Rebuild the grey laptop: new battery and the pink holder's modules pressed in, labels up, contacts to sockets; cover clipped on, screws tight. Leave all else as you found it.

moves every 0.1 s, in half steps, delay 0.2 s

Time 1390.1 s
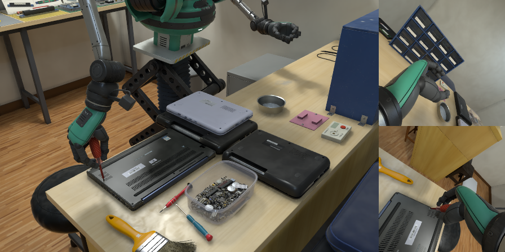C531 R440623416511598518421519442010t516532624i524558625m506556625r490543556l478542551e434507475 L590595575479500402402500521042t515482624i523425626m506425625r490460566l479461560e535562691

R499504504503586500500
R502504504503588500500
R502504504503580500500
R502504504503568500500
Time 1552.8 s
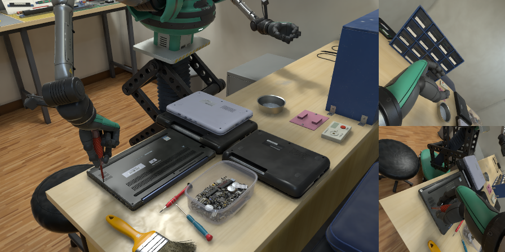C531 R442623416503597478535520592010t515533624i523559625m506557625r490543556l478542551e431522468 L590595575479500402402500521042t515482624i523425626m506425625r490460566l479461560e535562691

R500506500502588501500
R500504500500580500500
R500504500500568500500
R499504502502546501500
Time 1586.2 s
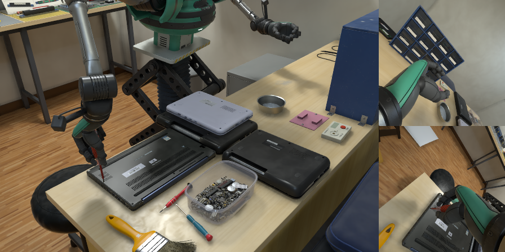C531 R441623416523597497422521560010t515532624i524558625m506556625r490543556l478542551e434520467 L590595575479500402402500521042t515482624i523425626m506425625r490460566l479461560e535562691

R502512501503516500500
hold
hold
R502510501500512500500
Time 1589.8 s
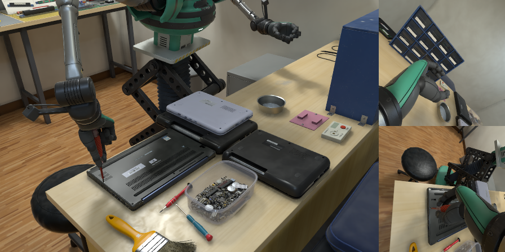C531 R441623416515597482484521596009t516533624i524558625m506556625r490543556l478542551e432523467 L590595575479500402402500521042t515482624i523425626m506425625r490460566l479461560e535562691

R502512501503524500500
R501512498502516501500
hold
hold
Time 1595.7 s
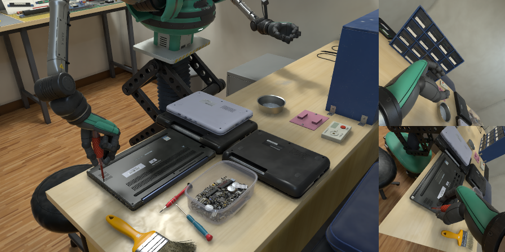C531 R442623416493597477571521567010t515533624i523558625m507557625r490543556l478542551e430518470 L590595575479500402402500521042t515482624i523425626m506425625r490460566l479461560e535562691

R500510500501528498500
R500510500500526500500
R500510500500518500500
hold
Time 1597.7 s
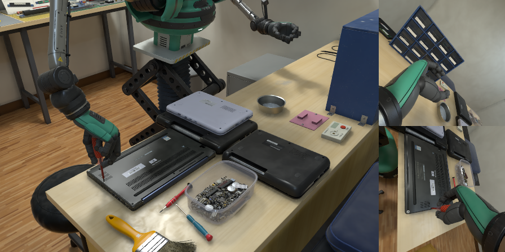C531 R442623416481597486597521512010t516533624i523558625m506556625r490543556l478542551e430512474 L590595575479500402402500521042t515482624i523425626m506425625r490460566l479461560e535562691

R500510500500522500500
R498510499500528500500
R500510497500526500500
R498510499500518500500
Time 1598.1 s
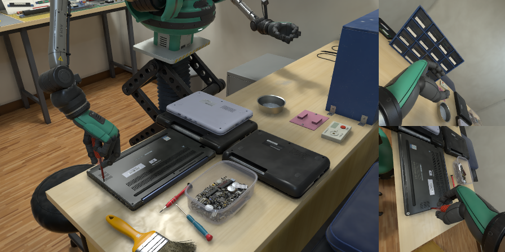C531 R443623416480597487598521504010t516533624i523558625m506556625r490543556l478542551e430512474 L590595575479500402402500521042t515482624i523425626m506425625r490460566l479461560e535562691

hold
hold
R500510500503510500500
R501510498503522500500t502521493
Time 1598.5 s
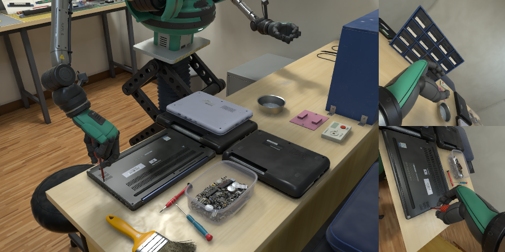C531 R442623415479597489597521491009t516533624i523558625m506556625r490543556l478542551e430510475 L590595575479500402402500521042t515482624i523425626m506425625r490460566l479461560e535562691

R501510498500528500500
R500510500500528500500
R500510500500518500500
hold
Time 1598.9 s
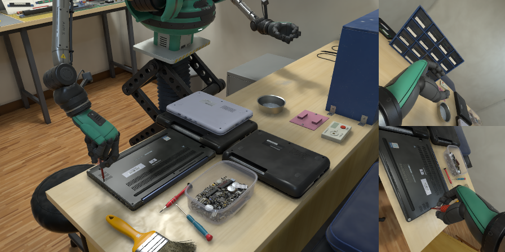C531 R443623415477597493596521479010t515533624i523558625m506556625r490543556l478542551e431509475 L590595575479500402402500521042t515482624i523425626m506425625r490460566l479461560e535562691

hold
R498510499503512500500
R498510499503524500500
R500510500500528500500
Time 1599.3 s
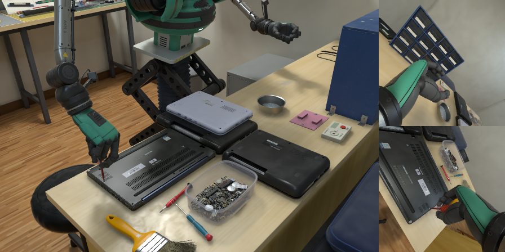C531 R443623415477597494594521471010t515533624i523558625m506556625r490543556l478542551e431508476 L590595575479500402402500521042t515482624i523425626m506425625r490460566l479461560e535562691

R500510500500526500500
R499510502500518500500
hold
hold
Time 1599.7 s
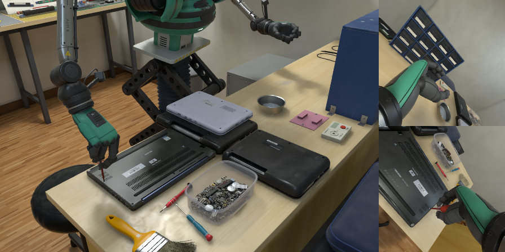C531 R443623415476597498587520455010t514533624i523558625m506556625r490543556l478542551e432507476 L590595575479500402402500521042t515482624i523425626m506425625r490460566l479461560e535562691

R500510500503512500500
R498510499503524500500
R500510500503530500500t506521492i499490496
R500510500502528501500
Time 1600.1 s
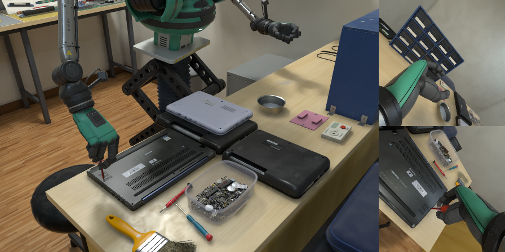C531 R443623415476597500584520450010t514533624i523558625m506556625r490544556l478542551e433506476 L590595575479500402402500521042t515482624i523425626m506425625r490460566l479461560e535562691

R499510502500518500500
hold
hold
hold
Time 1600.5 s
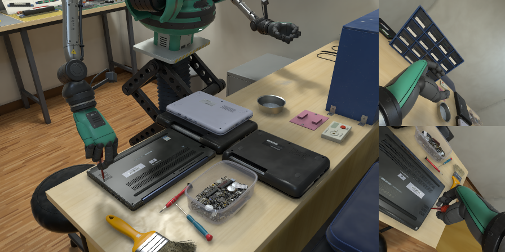C531 R443624415476597504574521436009t514533624i525557625m506557625r490544556l478542551e435505476 L590595575479500402402500521042t515482624i523425626m506425625r490460566l479461560e535562691

R502510501503512500500
R500510500503524500500
R500510500503530500500
R500510500502528501500t507521493i497492497m500493497
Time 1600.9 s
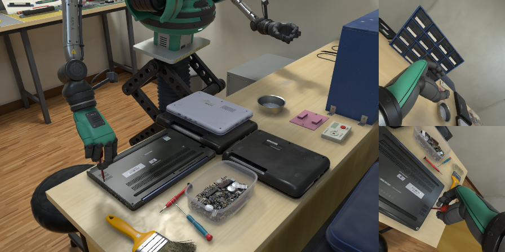C531 R443624415477597505572521434009t514533624i525557625m506557625r490544556l478542551e435505476 L590594575479500402402500521042t515482624i523425626m506425625r490460566l479461560e535562691

R500510503500518500500
R500510503
hold
hold
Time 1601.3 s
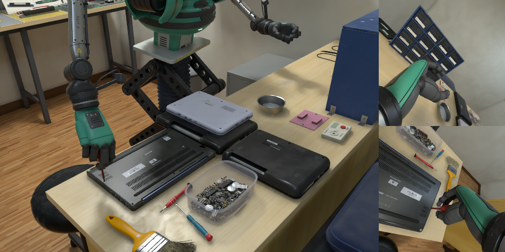C531 R443624415477597509559521422009t515533624i524558625m506556625r490544556l478542551e437503476 L590595575479500402402500521042t515482624i523425626m506425625r490460566l479461560e535562691

R500500500
R500492500t505519494m500495498
R500484500t504518494
R500482500
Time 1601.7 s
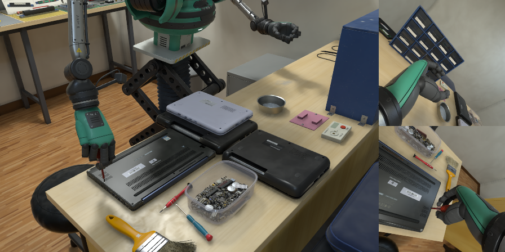C531 R443623415478597509559521422010t516533624i524558625m506556625r490544556l478542551e437503476 L590595575479500402402500521042t515482624i523425626m506425625r490460566l479461560e535562691

R502488501t502517494
Rm500496498
hold
hold
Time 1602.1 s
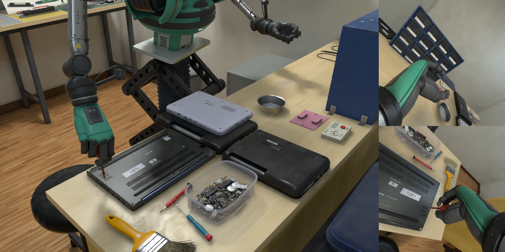C531 R443621415478597509559521422010t517533624i524559625m506556625r490544556l478542551e439501477 L590594575479500402402500521042t515482624i523425626m506425625r490460566l479461560e535562691

R500494500
R501492498t501516495
R512494489
R526498474
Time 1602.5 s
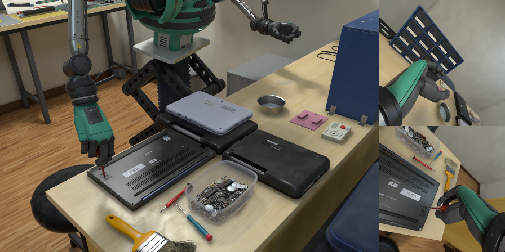C531 R443620415478597509559521422010t517533624i524559625m506556625r490544556l478542551e439501477 L590594575479500402402500521042t515482624i523425626m506425625r490460566l479461560e535562691

R545500454502498501500i499490497
R557500438
R565502432
R566504435
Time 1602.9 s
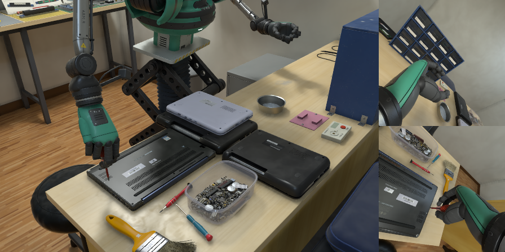C531 R448620410478597509559521422010t517533624i524559625m506556625r490544556l478542551e445501474 L590594575479500402402500521042t515482624i523425626m506425625r490460566l479461560e535562691

R551504449
R536504465
R518500481
hold
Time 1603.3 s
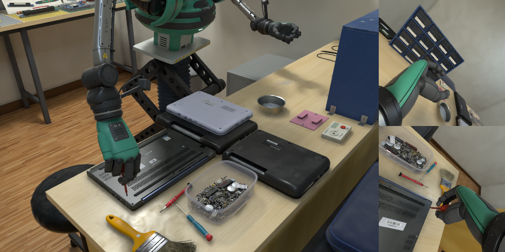C531 R461621397477597510559522423010t517533624i525559626m506556625r490544556l478542551e458507466 L590595575479500402402500521042t515482624i523425626m506425625r490460566l479461560e535562691

hold
hold
R500500500
hold
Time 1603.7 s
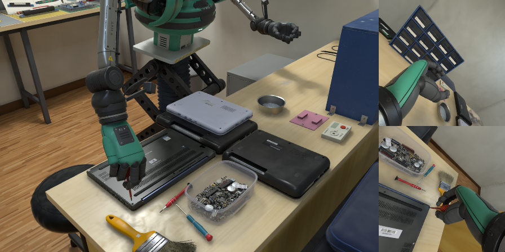C531 R463621394477597510559522422010t517533624i525559626m506556625r490544556l478542551e460508465 L590594575479500402402500521042t515482624i523425626m506425625r490460566l479461560e535562691

R502500501500474500500
R503498503498432499500
R502498504498400499500
R500500503498390499500t500516495
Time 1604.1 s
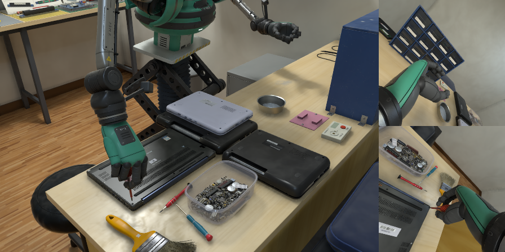C531 R463621394476597506569522431010t517533624i525559626m506556625r490544556l478542551e458509465 L590595575479500402402500521042t515482624i523425626m506425625r490460566l479461560e535562691

R500500503498388499500
R500500503498388499500
R499500504498414499500
R497500503501458498500
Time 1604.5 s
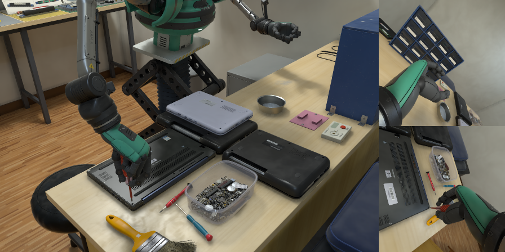C531 R464621394480597487598521502010t516533624i525558626m506556625r490544556l478542551e446517463 L590594575478500402402500522042t515482624i523425626m506425625r490460566l479461560e535562691

hold
hold
R500498500500500500500
hold
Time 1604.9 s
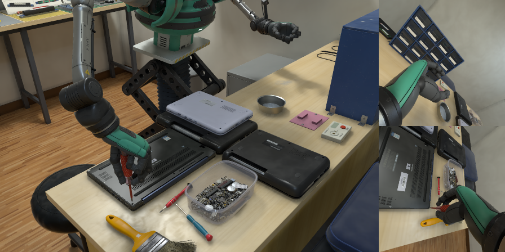C531 R464621395485597482593520529010t516533624i525558626m506557625r490544556l478542551e444523461 L590594575478500402402500522042t515482624i523425626m506425625r490460566l479461560e535562691

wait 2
R502500501499454502500
R500500503499410502500
R496500502499390502500
R495500503499390502500
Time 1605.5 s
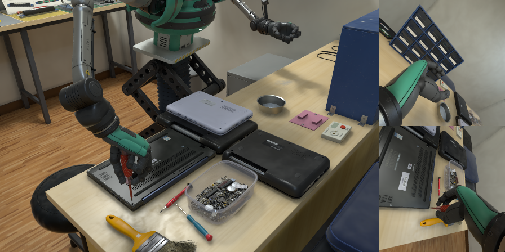C531 R464621394487597480589520541010t516533624i525558626m506557625r490544556l478542551e444525461 L590594575479500402402500521042t515482624i523425626m506425625r490460566l479461560e535562691

R495500503499390502500e542530483
R497500503500396500500
R500500503500434500500
R500500503500476500500
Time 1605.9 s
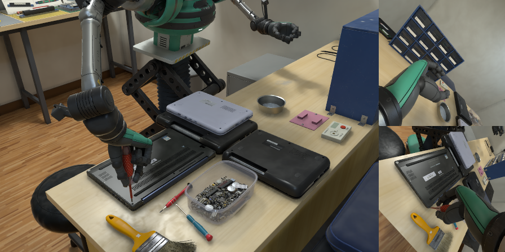C531 R463621395505597476533522592010t516533624i525558626m506557625r490544556l478542551e449534457 L590594574479500402402500521042t515482624i523425626m506425625r490460566l479461560e535562691

hold
hold
hold
hold
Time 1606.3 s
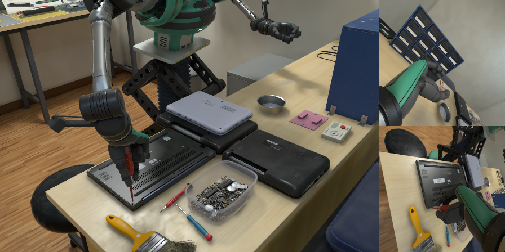C531 R464621395512597478504521598010t516533624i525558626m506557625r490544556l478542551e453535456 L590594575479500402402500521042t515482624i523425626m506425625r490460566l479461560e535562691

R501498498
hold
R500498500
hold
